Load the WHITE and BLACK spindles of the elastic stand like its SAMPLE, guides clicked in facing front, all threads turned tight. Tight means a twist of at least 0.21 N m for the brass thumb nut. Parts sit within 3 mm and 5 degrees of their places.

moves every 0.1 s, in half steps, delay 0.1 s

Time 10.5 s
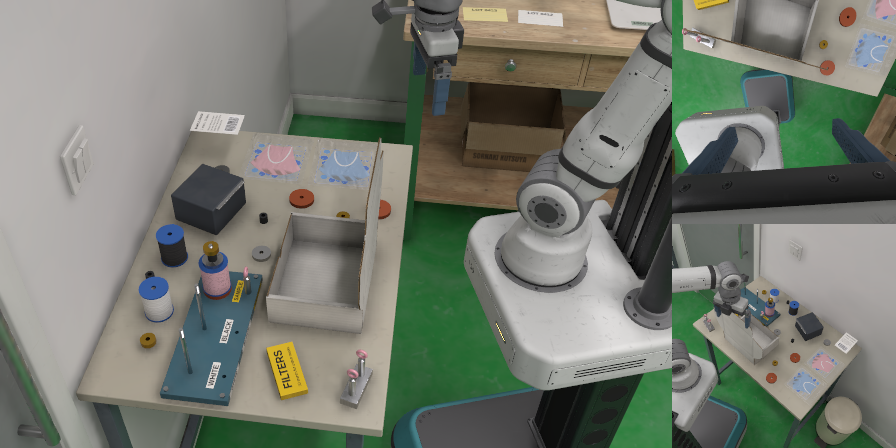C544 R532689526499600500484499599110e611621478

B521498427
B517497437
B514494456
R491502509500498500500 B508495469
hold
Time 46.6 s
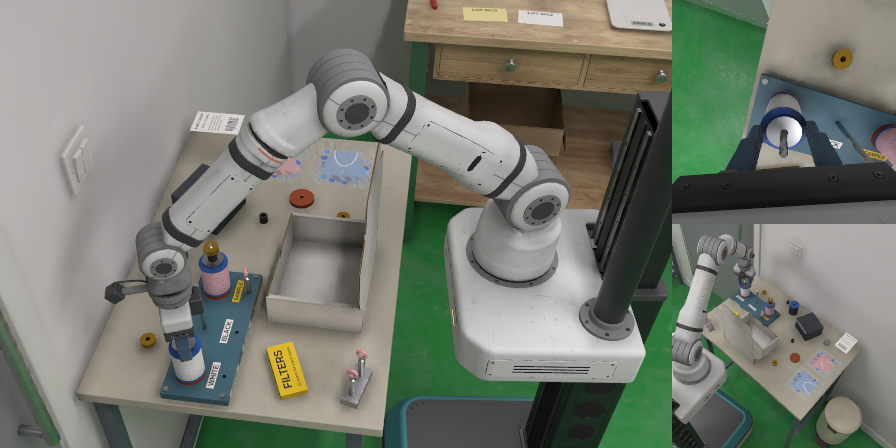C544 R428771455501600500475500597050e498655475

R490468497500500502484
R464462501500496502500
R437474512499494504500
R419498545499492504500
R422516579497490508500
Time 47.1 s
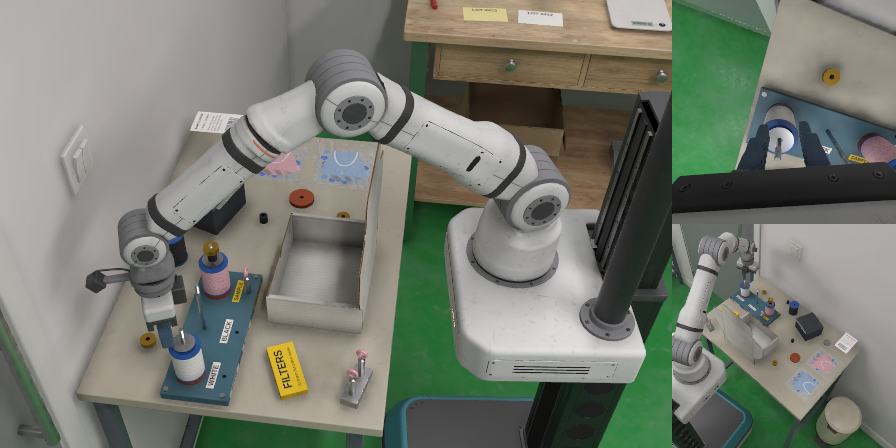C544 R419765456499600500472500596034e497656475

R438530607497486510500
R454536621495484511500
R469542627495482511500
R477544628495484511500
R483546627495484511500
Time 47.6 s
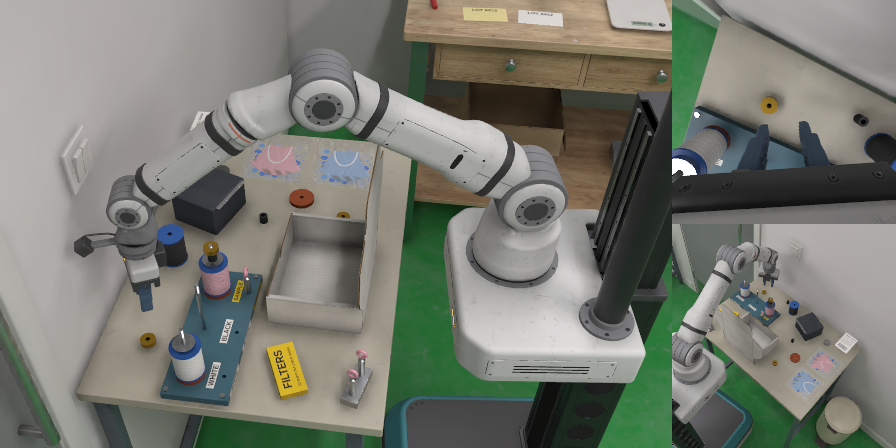C544 R405773484491600495460501591034e489664489

R486548623497486510500
R488546609497490508500
R490542588499492506500
R492532558
R493526535
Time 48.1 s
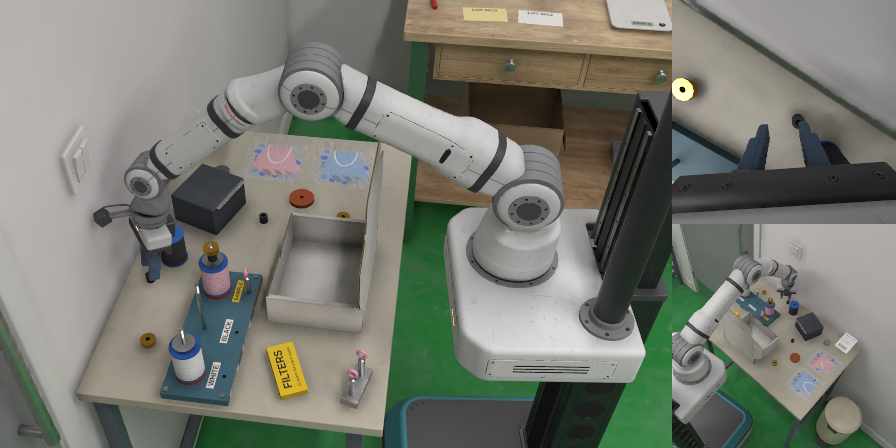C544 R401785512485599491451500587034e485672506

R496514515
hold
hold
hold
hold
